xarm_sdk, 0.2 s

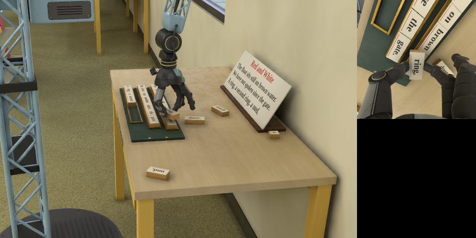R 462 -71 71, 4 2 -100, 93 37 4, 31, tips 0 -28 176, 30 95 176, 0 26 178, -30 96 176. Base. Camera -131 -1734 754, 33 87 -38, 94 -35 2
arm.set_servo_cartesian([462.4, -70.7, 71.3, 177.7, -0.1, 111.6])
arm.set_gripper_position(172)
arm.move_thumb(0.0, -28.2, 175.9)
arm.move_index(30.3, 94.9, 176.3)
arm.move_middle(0.0, 26.0, 177.7)
arm.move_ring(-30.3, 95.6, 176.0)
base.move(0.0, 0.0, 0.0)

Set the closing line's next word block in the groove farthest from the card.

arm.set_servo_cartesian([426.8, -6.1, 70.2, 177.9, -0.6, 101.1])
arm.set_gripper_position(91)
arm.move_thumb(0.0, -19.6, 173.7)
arm.move_index(30.3, 95.4, 176.0)
arm.move_middle(0.0, 13.0, 173.6)
arm.move_ring(-30.3, 96.4, 175.2)
